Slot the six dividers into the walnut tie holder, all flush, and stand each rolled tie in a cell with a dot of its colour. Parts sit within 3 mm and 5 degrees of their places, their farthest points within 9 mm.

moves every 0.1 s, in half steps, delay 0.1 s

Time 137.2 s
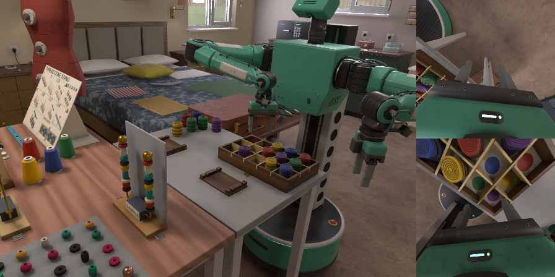C524 R560623551501600500400501495073e489549608 L615612440500600500488500401063e704560465

R434504591500490500500
R434502591500490500500
R434502591502488500500e480498629
R436502589502488500500e491498626
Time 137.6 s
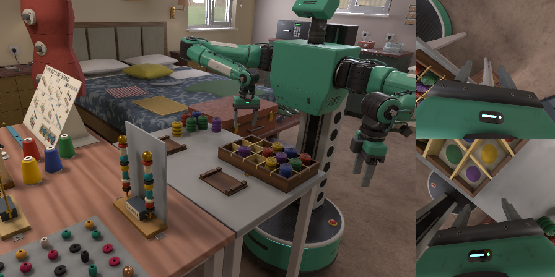C524 R546624569501600500401501487073e480550634 L615612440500600500488500401063e704560465

R436502589500490500500e500502636
R434502591500490500500
R434502591500490502500
R436504587500490502500
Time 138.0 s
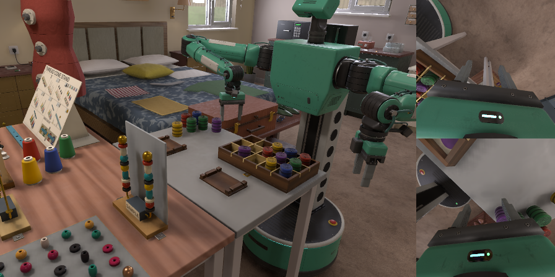C524 R530625590502600500402502478073e480551663 L615612440500600500488500401063e704560465

R439502581502490500500
R451502566502490500500
R464500550500492500500
R481500527
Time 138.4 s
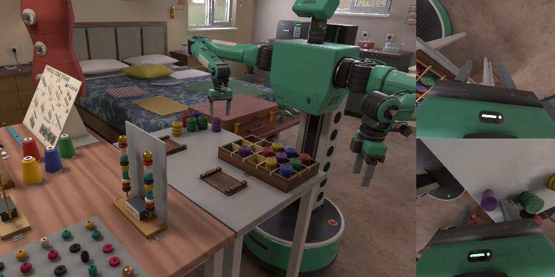C524 R518626605502600500404502471073e487554690 L615612440500600500488500401063e704560465

hold
hold
hold
hold
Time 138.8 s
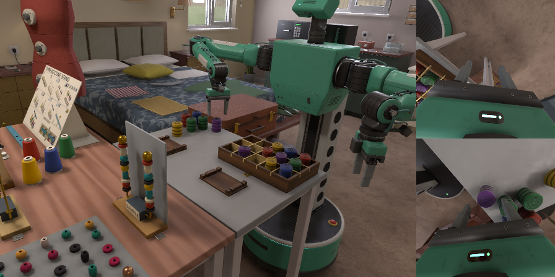C524 R516626607502600500405502470073e489555695 L615612440500600500488500401063e704560465

hold
R500518502e498498490
R498538500
R498550500
R500550500500498502482
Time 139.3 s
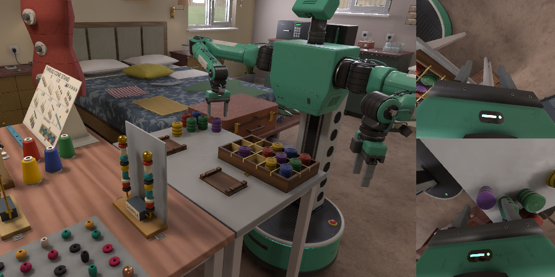C524 R516629607501600500405501470073e489555694 L615612440500600500488500401063e704560465

R500536502
R500518502500500500500
hold
hold
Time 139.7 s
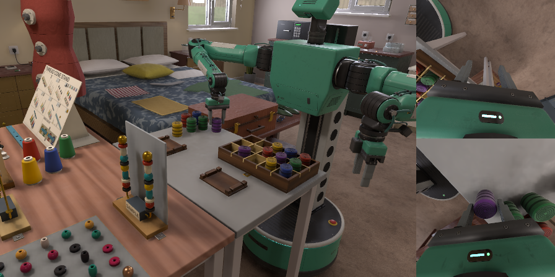C524 R516638607501600500405501470055e488558692 L615612440500600500488500401063e704560465

R502498502500500500483
hold
R502500500500500500497
R500500500500500500490
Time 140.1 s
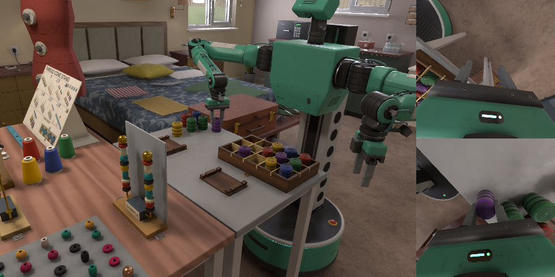C524 R516638607501600501405501470039e488558692 L615612440500600500488500401063e704560465

R500494502
R504474500498500500507
R508450492
R517428477500504500500
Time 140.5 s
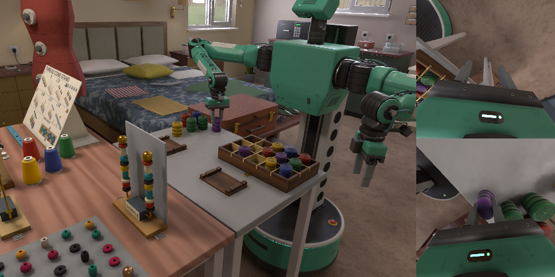C524 R516636607501600500405501470031e488558692 L615612440500600500488500401063e704560465

R528418461502506500500e480458445
R540422446500508500500e475452425
R547434436500510500497
R555460428500512500496
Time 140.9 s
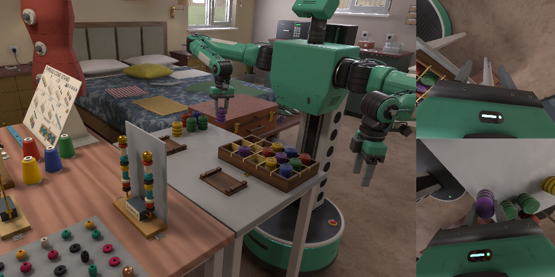C524 R521620599501600500404501474037e484550683 L615612440500600500488500401063e704560465

R560482417500512500500
R562496413500510500503e484482359
R562498413500510500500e494482362
R562498415498512500500e504484370
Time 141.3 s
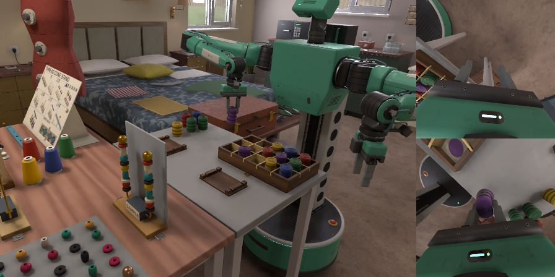C524 R534615582501600501402501482034e480544656 L615612440500600500488500401063e704560465

R562502417498512500500
R559512421498510500500
R555522426498510500500
R542526442498510500500
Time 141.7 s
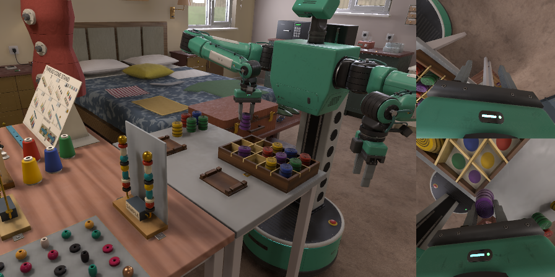C524 R547616564501600501401501490036e483542628 L615612440500600500488500401063e704560465

R530524461500508500500
R515514483500504498500
hold
hold
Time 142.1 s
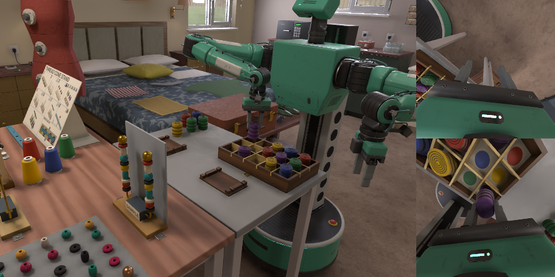C524 R554621554501600501400501496036e486545615 L615612440500600500488500401063e704560465

hold
hold
hold
hold
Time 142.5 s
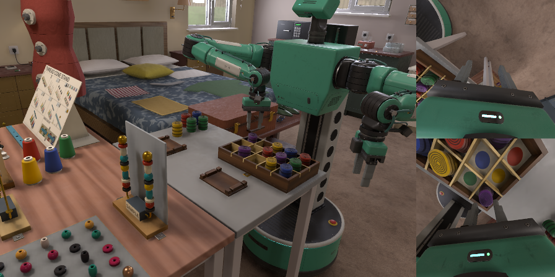C524 R554621554501600501400501495036e486546615 L615612440500600500488500401063e704560465

R500504502498500500529e504496496
R502512500e502504494
R502524502e502514492
R500534504
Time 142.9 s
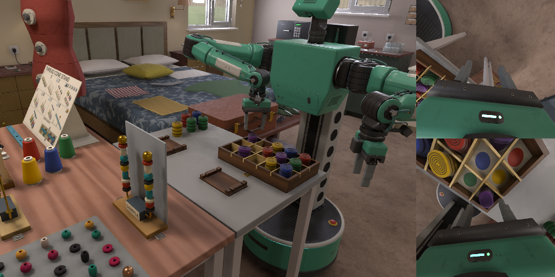C524 R554622554501600500400501495060e486545615 L615612440500600500488500401063e704560465

R500542504
R500544502
R500534502
R500520502
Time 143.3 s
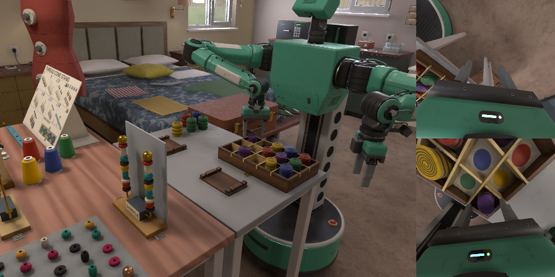C524 R554632554501600500400501495065e486551613 L615612440500600500488500401063e704560465

R500508502
hold
hold
R500498504500500500484
R498500504500500500468
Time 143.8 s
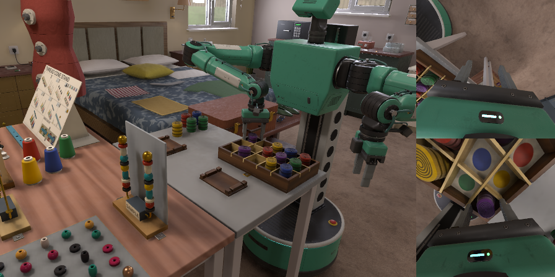C524 R554633554501600500400501496065e486553613 L615612440500600500488500401063e704560465

hold
hold
hold
R500498502
R500492502
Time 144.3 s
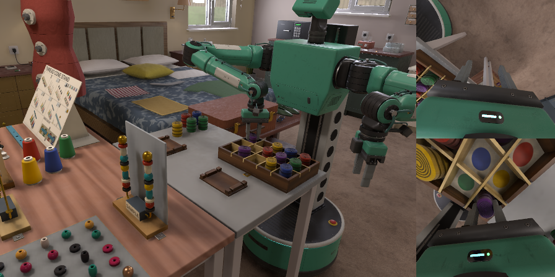C524 R554634554501600500400501496033e486553613 L615612440500600500488500401063e704560465

R502488502
hold
R502498502
R502504502
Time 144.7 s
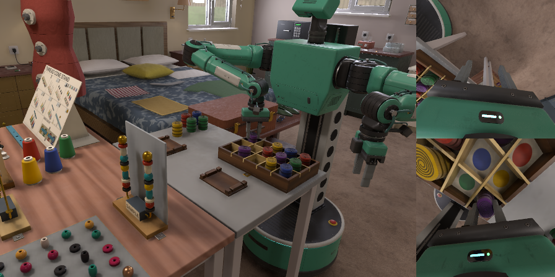C524 R554632554501600500400501495033e486552613 L615612440500600500488500401063e704560465

R500506502500500500532
R500504502
hold
hold
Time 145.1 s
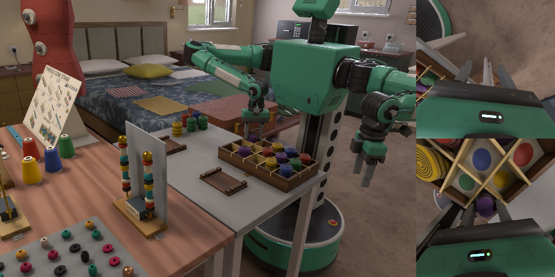C524 R554633554501600500400501495048e486553613 L615612440500600500488500401063e704560465

hold
hold
R500472504
R494448508500502500508
R475448529500506500500e488464545
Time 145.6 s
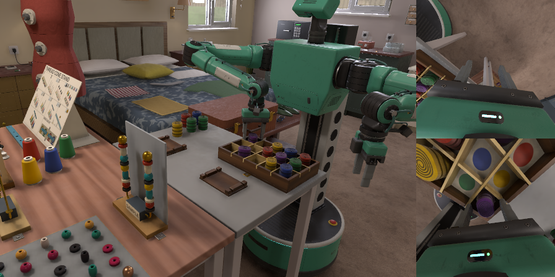C524 R554631554501600500400501495065e486552613 L615612440500600500488500401063e704560465

R452462554500510500500
R437480573500512500500
R431496579500512500500
R429504579500512500500
